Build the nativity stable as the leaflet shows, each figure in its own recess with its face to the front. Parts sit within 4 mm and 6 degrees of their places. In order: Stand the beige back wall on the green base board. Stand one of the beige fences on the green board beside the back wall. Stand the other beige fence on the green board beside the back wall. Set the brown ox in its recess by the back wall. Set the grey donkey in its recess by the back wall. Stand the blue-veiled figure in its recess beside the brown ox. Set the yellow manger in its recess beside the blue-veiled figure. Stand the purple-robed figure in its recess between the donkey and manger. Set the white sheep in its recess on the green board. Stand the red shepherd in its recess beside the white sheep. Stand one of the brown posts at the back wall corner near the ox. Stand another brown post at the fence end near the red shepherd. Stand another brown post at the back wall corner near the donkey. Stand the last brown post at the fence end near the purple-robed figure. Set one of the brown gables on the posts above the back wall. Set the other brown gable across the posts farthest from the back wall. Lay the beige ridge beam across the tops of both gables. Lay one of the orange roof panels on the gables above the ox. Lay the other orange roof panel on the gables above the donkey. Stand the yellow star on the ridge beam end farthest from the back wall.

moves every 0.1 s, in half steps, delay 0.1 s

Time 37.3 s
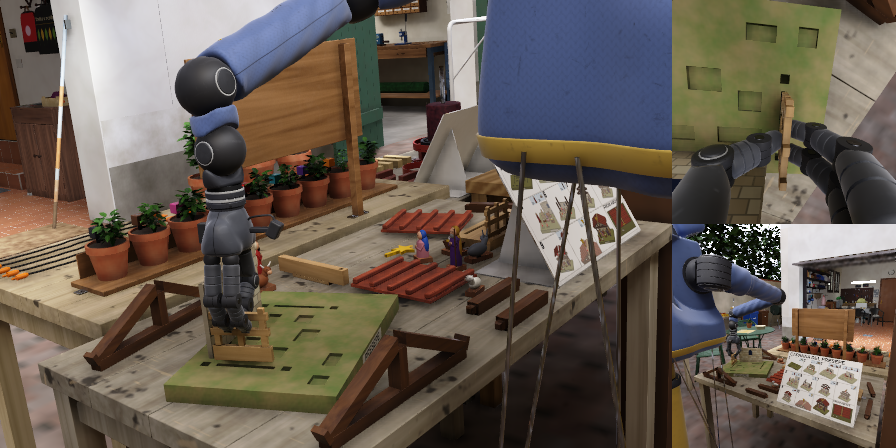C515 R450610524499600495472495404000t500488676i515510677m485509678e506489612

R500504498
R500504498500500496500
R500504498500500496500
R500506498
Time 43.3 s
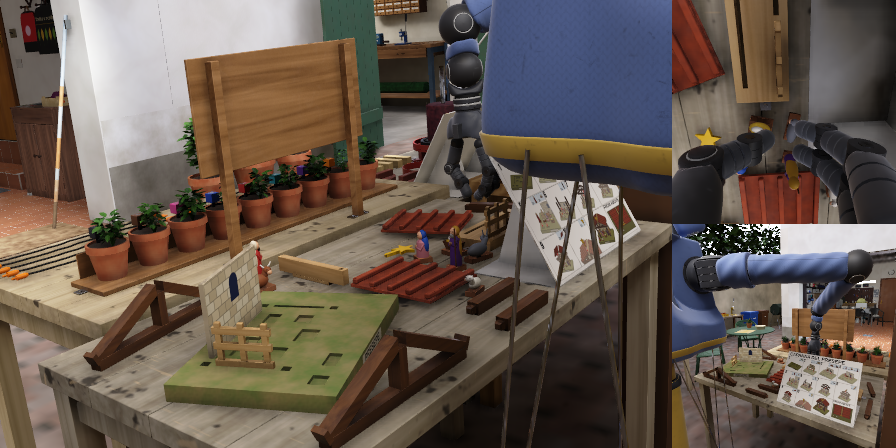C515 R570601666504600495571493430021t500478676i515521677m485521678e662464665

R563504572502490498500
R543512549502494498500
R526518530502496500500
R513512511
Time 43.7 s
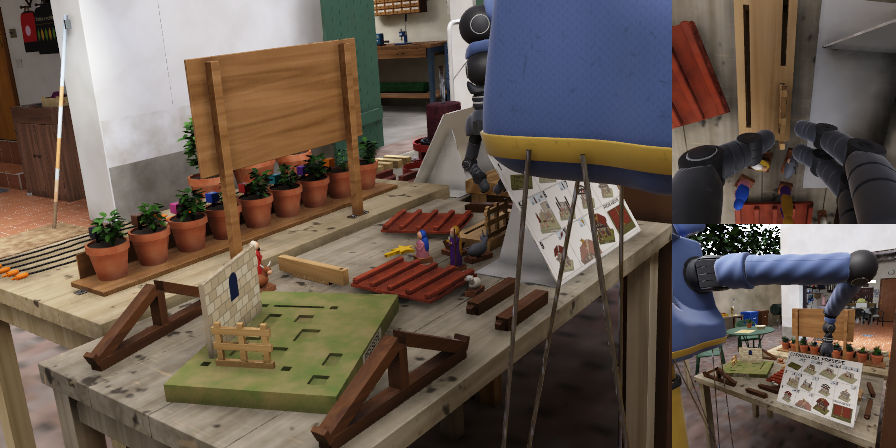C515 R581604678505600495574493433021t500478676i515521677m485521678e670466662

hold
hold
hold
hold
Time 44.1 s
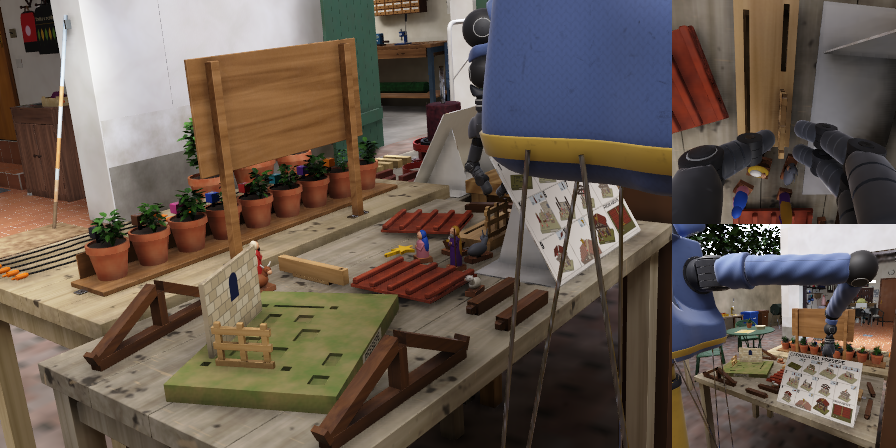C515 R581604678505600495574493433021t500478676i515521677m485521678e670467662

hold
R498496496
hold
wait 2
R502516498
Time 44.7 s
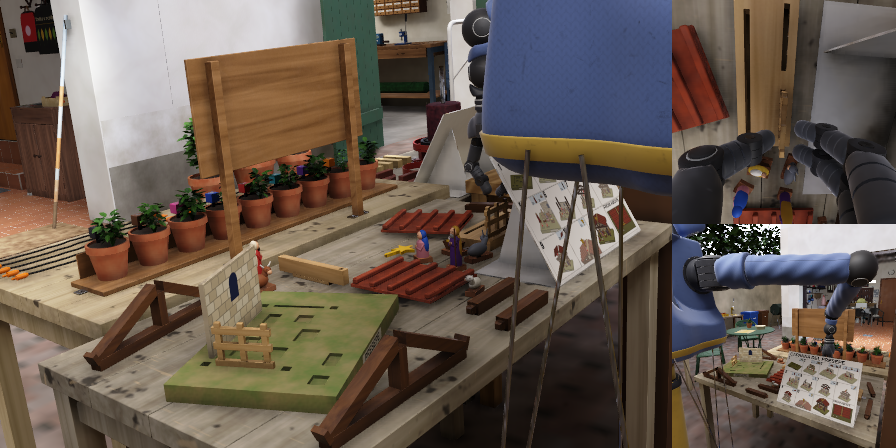C515 R581604678505600495574494433021t500478676i515521677m485521678e670467662

R502538498502498500500
R502550498
R502548498
R500540498e486510505
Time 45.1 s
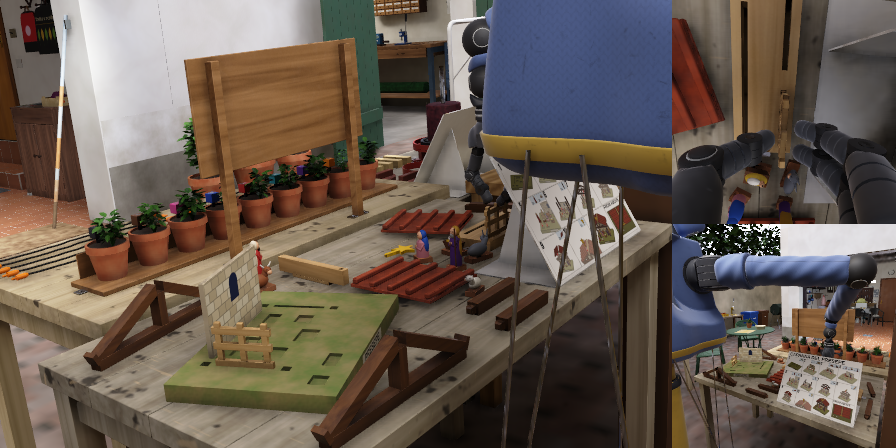C515 R581612678505600496575494434021t500478676i515521677m485521678e667470663

R500528496e486506505
R500512496
hold
hold
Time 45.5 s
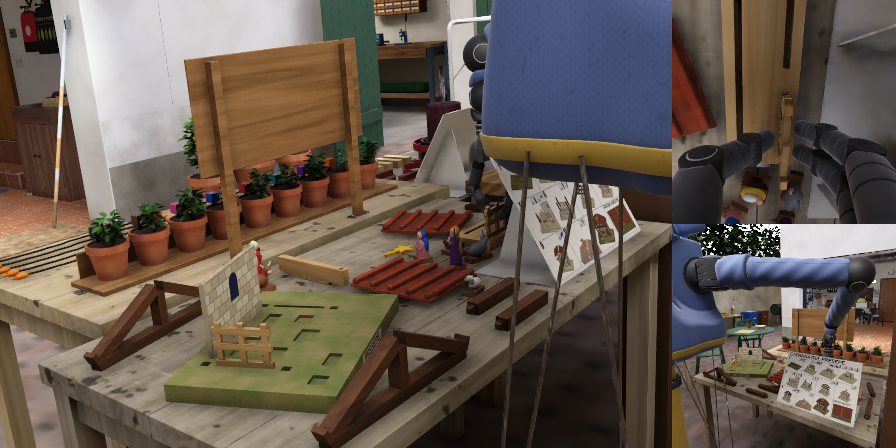C515 R581618678505600496575494434021t500478676i515521677m485521678e665470664

R502498498
hold
hold
R502498498
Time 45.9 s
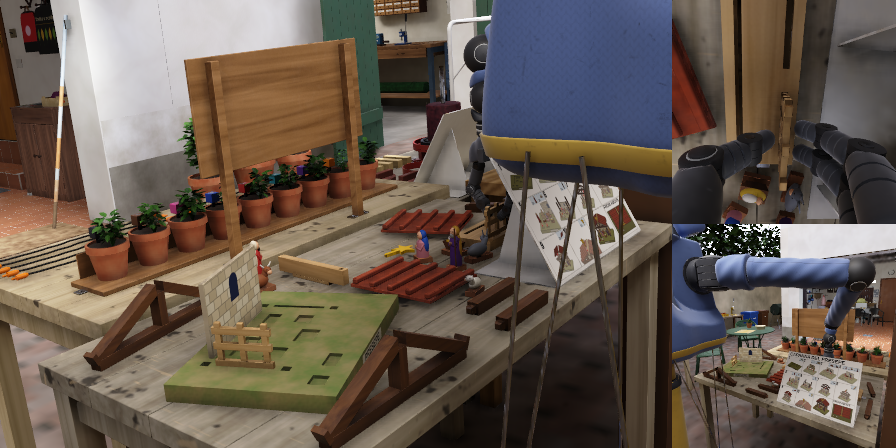C515 R581618678505600496575494434021t500478676i515521677m485521678e665471664

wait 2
R500496498
hold
Rt500504500i500496500m500496500
hold
Rm500496500
Rt500504500i500496500m500496500
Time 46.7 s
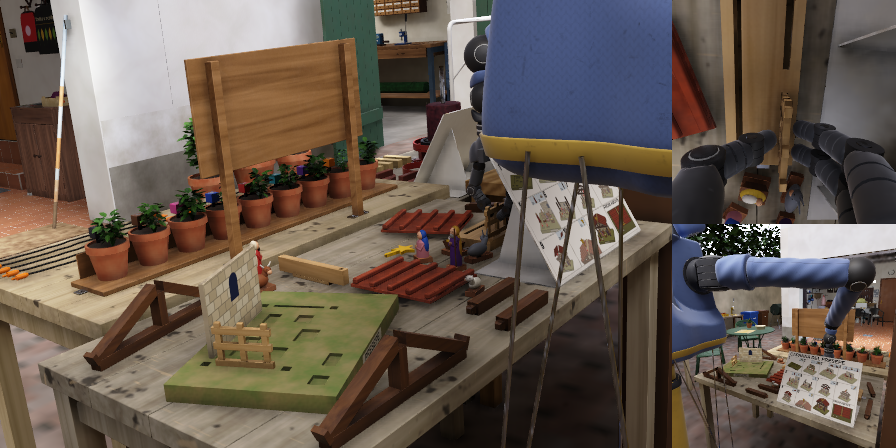C515 R581618678505600496575494434015t500481676i515519678m485519678e665471664

Ri500496501m500496501
Rt500504500m500496500
Rt500504501i500496500m500495500
Ri500494500m500494500
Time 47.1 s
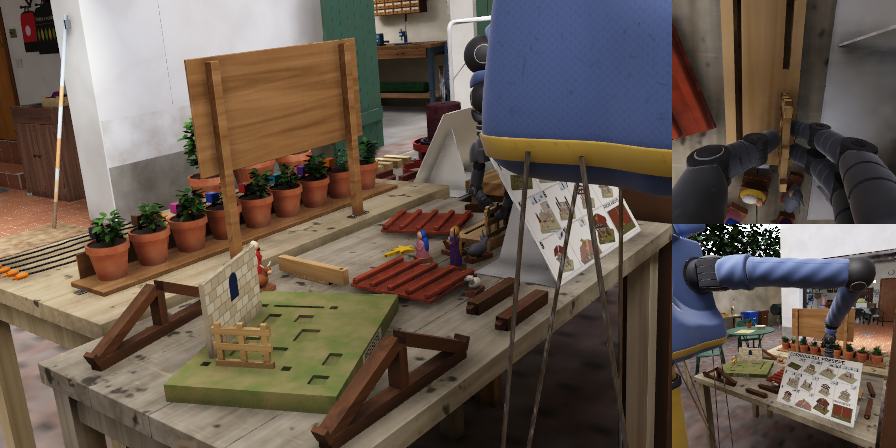C515 R581618678505600496575494434007t500485676i515515678m485514678e665471664

Rt500504500m500495500
Rt500502499i500499499m500499499
Rt500509496i500495497m500494497
Rt500515493i500490495m500489495
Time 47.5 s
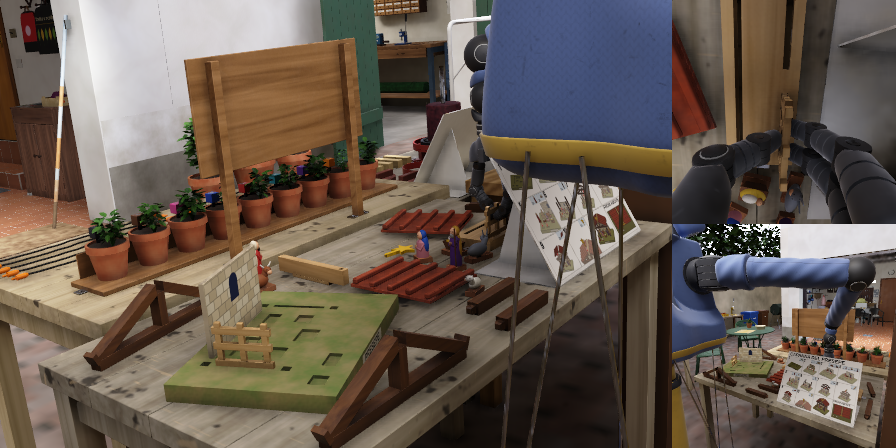C515 R581618678505600496575494434002t500487677i515511679m485511679e665471664

Rt500519490i500486493m500485493
Rt500518491i500486494
R500490498m500485493
R500478498
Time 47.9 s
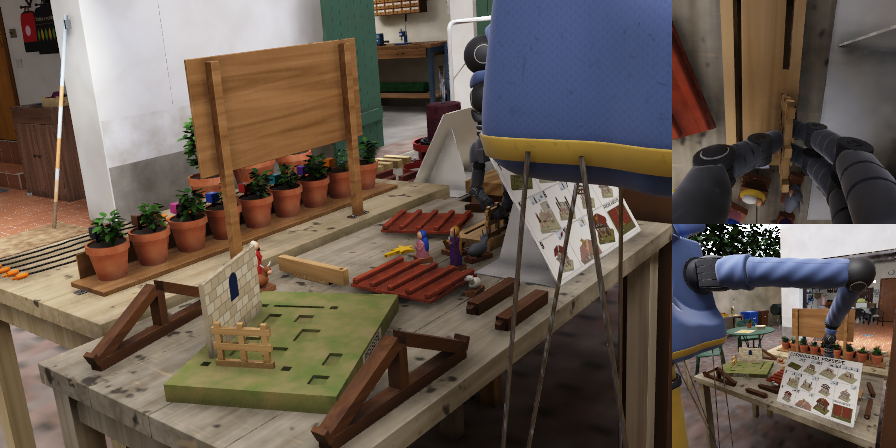C515 R581618678505600496575494434000t500489676i515511677m485510678e665471664

R500468496
R500462496
R500468496
R500482498
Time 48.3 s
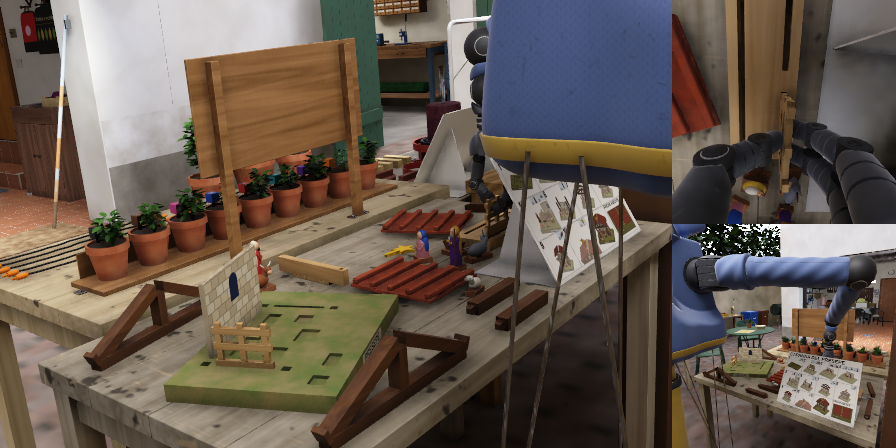C515 R581613678504600496575494434000t500489676i515511677m485510678e667469663

hold
hold
hold
R491472491500502500500
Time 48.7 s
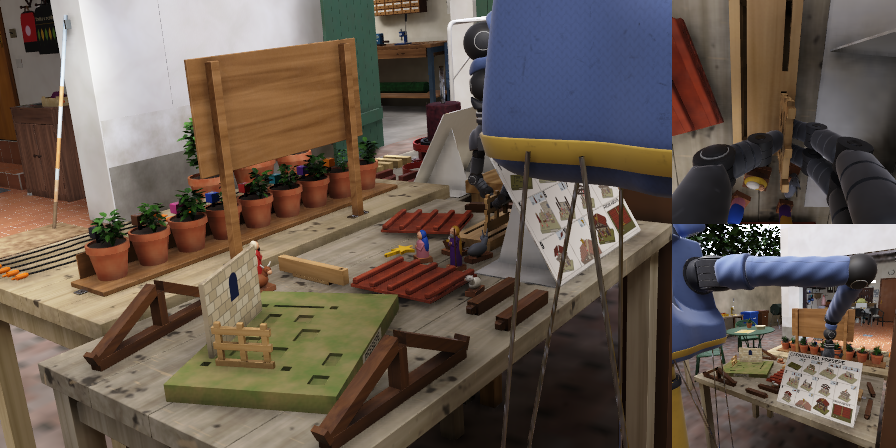C515 R581611678505600496575494434000t500489676i515511677m485510678e668469663

R479452479500504500500
R453454457500508500500
R430472436500514500500e451494517
R409486422500518500500e422494527
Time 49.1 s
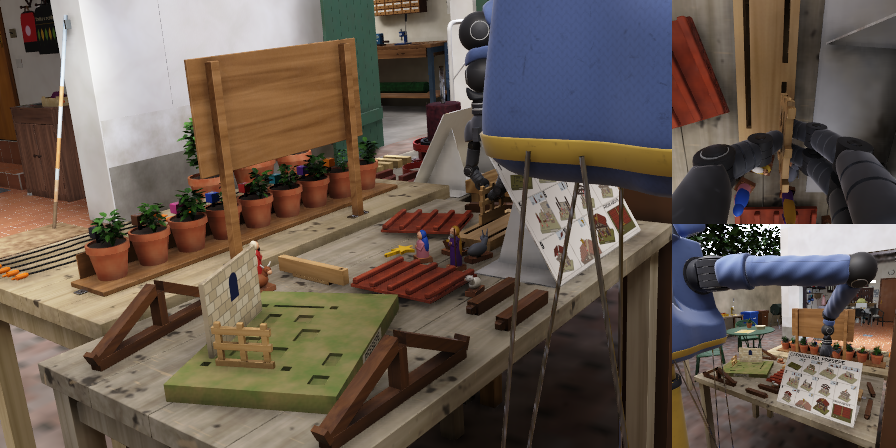C515 R575604672504600496572495431000t500489676i515511677m485510678e664467664

R400492416500522500500e409502526
R398494412498528500500e407506524
R402496412498534502500e405508520
R402498412498536502500
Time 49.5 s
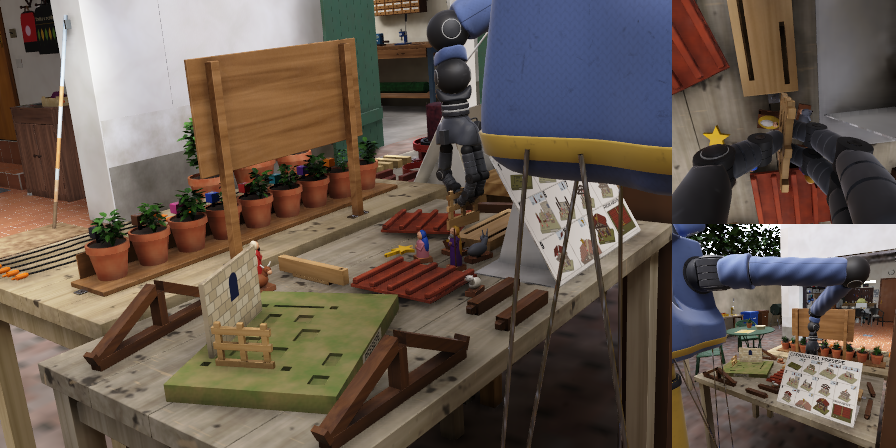C515 R557603658504600496561494421000t500489676i515511677m485510678e649467668

R402498412498536500500
R400502412498536500500
R398502412498532500500e390518505
R398502412498530502500e388518499
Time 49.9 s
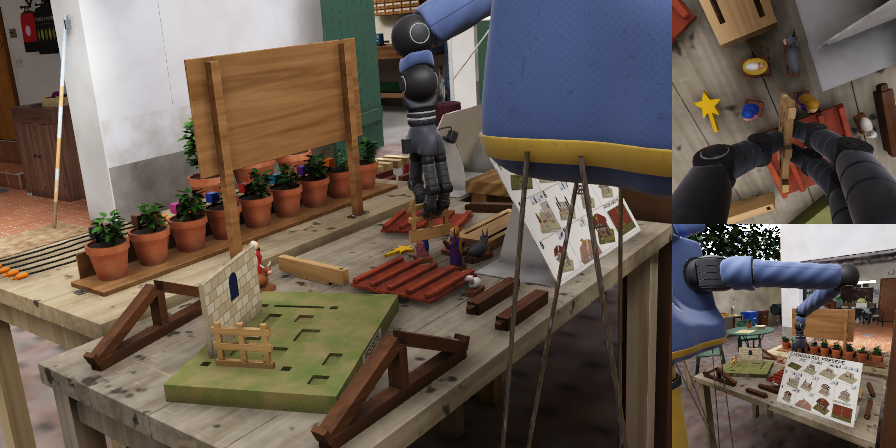C515 R536604640502600495538494408000t500489676i515511677m485510678e626470671

R400502412498530502500e391518495
R402502412498532500500e389524489
R400500412498532500500e391524485
R402502412498534500500e390526479
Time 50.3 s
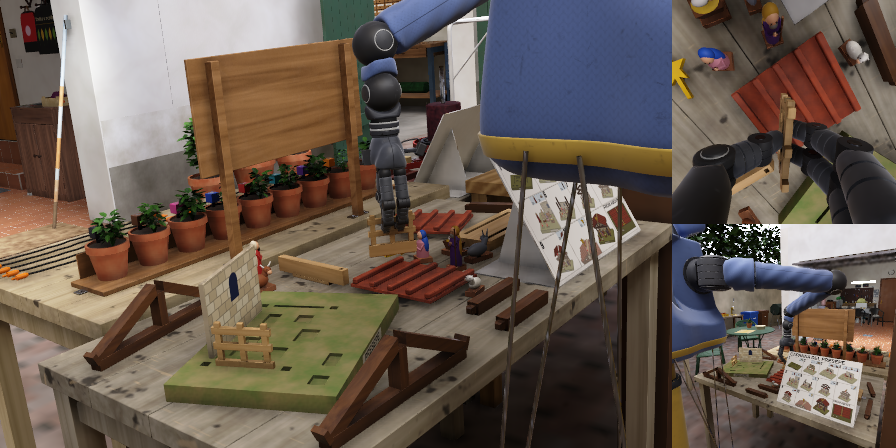C515 R514605622501600494516494402000t500489676i515511677m485510678e601473670

R400500414498536502500e396526475
R402500414498536502500e400530470
R402498414498532500500e400526466
R405498418498526500500e395524459
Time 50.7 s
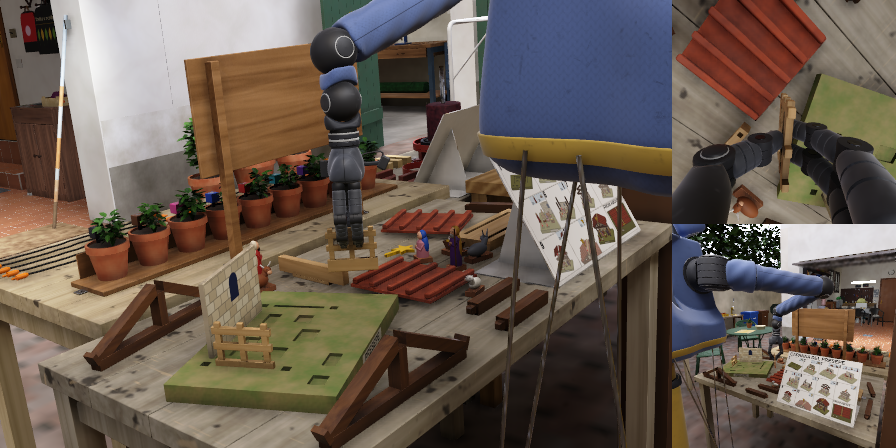C515 R493606604499600493490493401000t500489676i515511677m485510678e577479665

R411500421500520500500e405524458
R425504431500516502500e421522461
R440508446498512502500e442522468
R462516466e465522478
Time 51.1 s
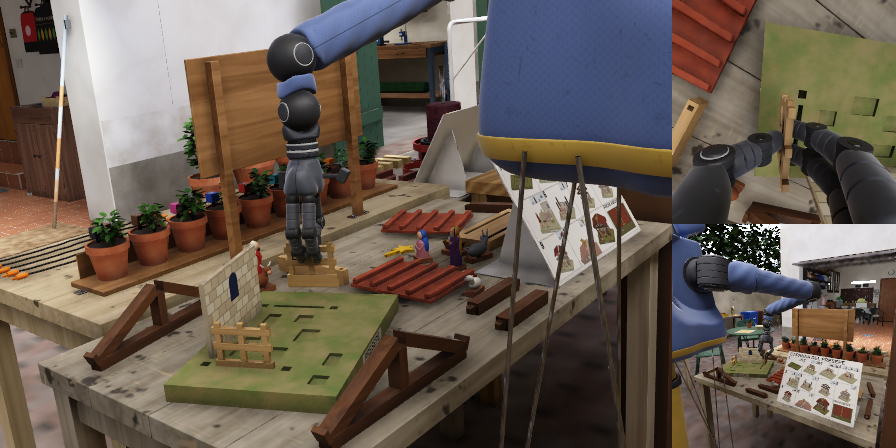C515 R473607587498600492473492404000t500489676i515511677m485510678e553484654

R481524481500504502500
R496516492
R500504496
hold
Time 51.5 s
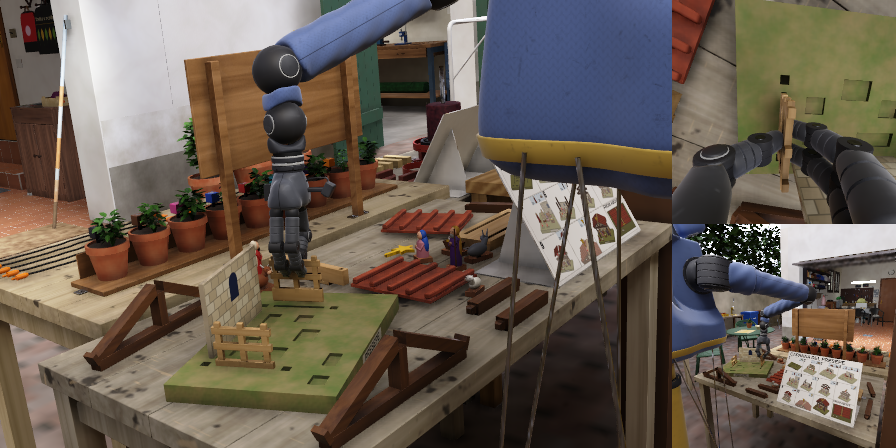C515 R469611584498600492471492405000t500489676i515511677m485510678e550487652

hold
R500500496500500498500
R498502496498500496500
R498504496498500494500
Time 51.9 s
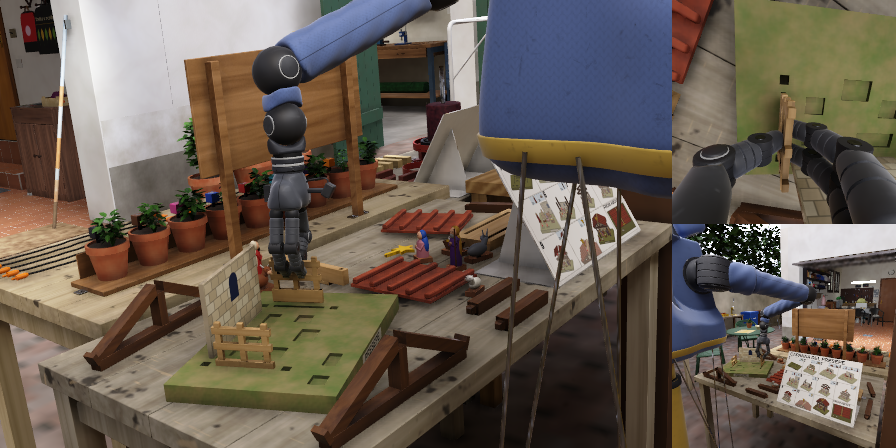C515 R469611584498600492471492405000t500489676i515511677m485510678e550487652

R498504498498500494500
R500504498
R500504498
R498504498
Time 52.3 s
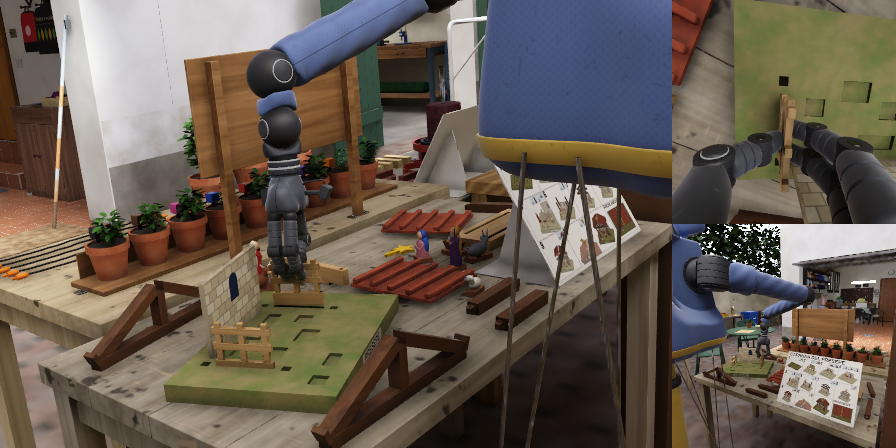C515 R469612584501599490470491405000t500489676i515511677m485510678e549488651

R494504498
hold
R500500498500500502500
R504500496502500504500
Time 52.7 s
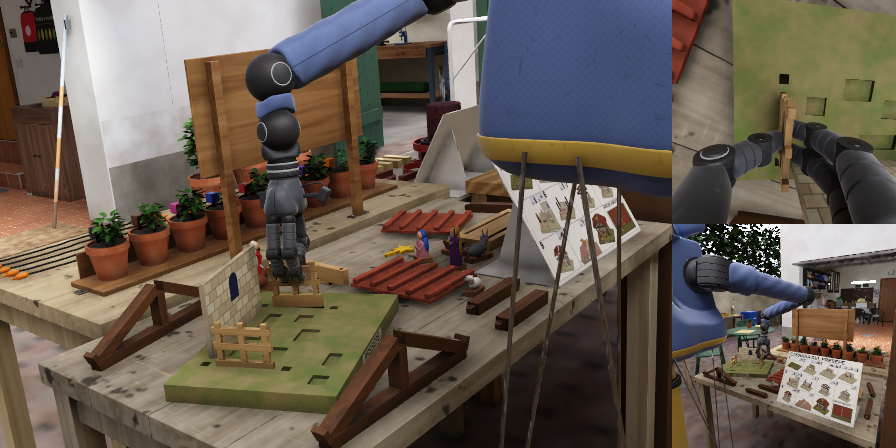C515 R468613584501599490470491405000t500489676i515511677m485510678e548489651

R506504496502500506500
R506508496502500506500
R504512498
R502512496500500502500
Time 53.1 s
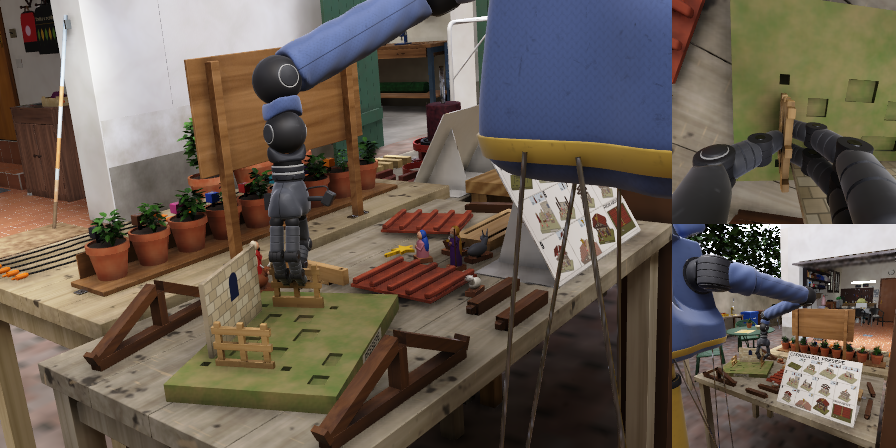C515 R469615584498600491471491405000t500489676i515511677m485510678e550490652

R502510496500500502500
R502506498
hold
hold
